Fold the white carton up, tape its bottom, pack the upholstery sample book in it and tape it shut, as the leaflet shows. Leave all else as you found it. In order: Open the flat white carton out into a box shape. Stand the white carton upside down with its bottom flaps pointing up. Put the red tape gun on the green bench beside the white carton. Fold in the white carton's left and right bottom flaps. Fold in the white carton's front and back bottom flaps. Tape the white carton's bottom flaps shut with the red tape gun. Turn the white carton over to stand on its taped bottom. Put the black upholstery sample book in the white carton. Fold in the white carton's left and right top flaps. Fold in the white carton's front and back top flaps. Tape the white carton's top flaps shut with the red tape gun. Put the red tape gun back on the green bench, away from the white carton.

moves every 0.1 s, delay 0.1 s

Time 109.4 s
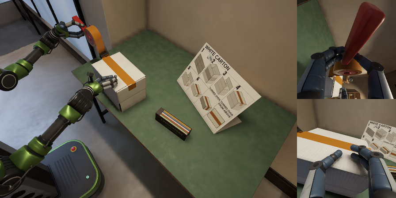C554 R451661401568519571573471438020t500481646i512518647m488517646e377652280 L399646485597504526508401487016t500520646i512488644m488485646e320651391

L508506490494504495500
L507501490493502493500
L505498492490501490500
Rt500497500 L504497494489500488500
L504497495491500490500i500515494m500518494
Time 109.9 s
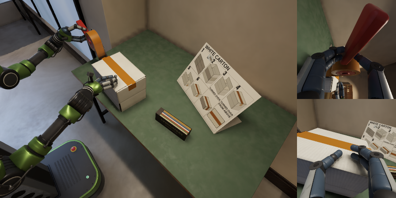C554 R451661401568519571573471438019t500481646i512518647m488517646e377652280 L401648482598497520498400496017t500520646i512489644m488483646e321651390

L503498496
Rt500496501 L502498497
hold
Lt500476489i500513495m500519494
Rt500496501 L501497498
L502492497
